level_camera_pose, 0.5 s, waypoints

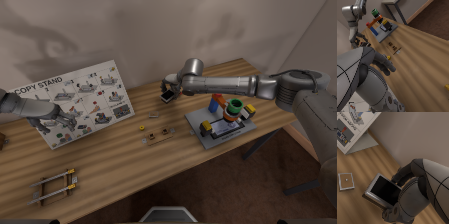R 10 578 573, 0 100 1, -72 -1 69, 52, tips 13 16 134, 25 85 135, 7 85 135, -11 45 61. L -411 491 304, 0 100 0, -97 0 -23, 72, tips 11 -7 134, 25 -95 136, 7 -95 135, -11 -43 71. Base. Head 0 52. Camera 679, 0 79 62, 100 0 0
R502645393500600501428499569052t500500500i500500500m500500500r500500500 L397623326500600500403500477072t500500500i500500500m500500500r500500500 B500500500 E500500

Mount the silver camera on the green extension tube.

R526627381500600500413500550038t501525495i499487498m499487497r500502499 Lr500500499
